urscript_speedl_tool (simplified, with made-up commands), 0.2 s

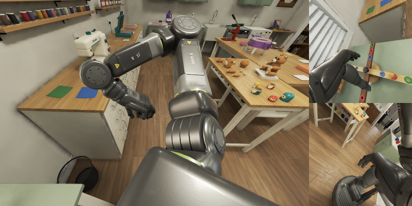R -45 341 284, 0 100 1, 99 0 12, 44, tips 15 17 125, 24 76 126, 6 76 125, -10 40 66, -21 39 60. L -481 342 -166, 1 100 0, 61 0 -79, 96, tips 15 12 123, 21 -106 124, 4 -106 125, -13 -107 122, -28 -104 102. Base. Head -62 43. Camera 1383, 3 69 72, 100 -4 0

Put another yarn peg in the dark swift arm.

right: speedl(in_tool([0.000, 0.000, 0.000, 0.00, 0.00, 0.00]), a=5)
right: rq_move(138)
right: set_thumb([0.000, 0.000, 0.000])
right: set_index([0.000, 0.000, 0.000])
right: set_middle([0.000, 0.000, 0.000])
right: set_ring([0.000, 0.000, 0.000])
right: set_little([0.000, 0.000, 0.000])
left: speedl(in_tool([0.000, 0.000, 0.000, 0.00, 0.00, 0.00]), a=5)
left: rq_move(0)
left: set_thumb([0.000, 0.000, 0.000])
left: set_index([0.000, 0.000, 0.000])
left: set_middle([0.000, 0.000, 0.000])
left: set_ring([0.000, 0.000, 0.000])
left: set_little([0.000, 0.000, 0.000])
set_base([0.031, 0.060, -0.34])
set_head([0.00, 0.00])
